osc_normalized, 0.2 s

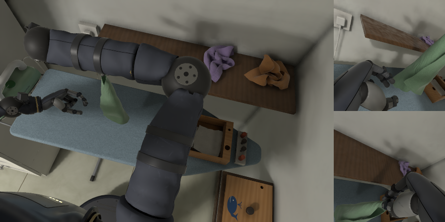R 503 -11 1277, 1 -13 -99, 87 -50 7, 0, tips 16 39 125, 22 50 126, 7 49 127, -10 43 56, -22 42 51. L 465 109 1057, -6 -88 -46, -100 7 1, 25, tips 15 -27 125, 24 -67 125, 7 -67 126, -10 -40 66, -21 -39 60. Base. Camera 120 -253 1833, 47 5 -88, 22 -97 7

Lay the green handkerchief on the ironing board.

[0.000, 0.000, 0.000, 0.000, 0.000, 0.000, 1.00, 0.000, 0.000, 0.000, 0.000, 0.000, 0.000, 0.000, 0.000, 0.000, 0.000, 0.000, 0.000, 0.000, 0.000, 0.000, 0.032, -0.006, 0.005, 0.003, 0.000, -0.066, 0.48, 0.000, 0.000, 0.000, 0.000, 0.000, 0.000, 0.000, 0.000, 0.000, 0.000, 0.000, 0.000, 0.000, 0.000, 0.000, 0.000, 0.000, 0.000]
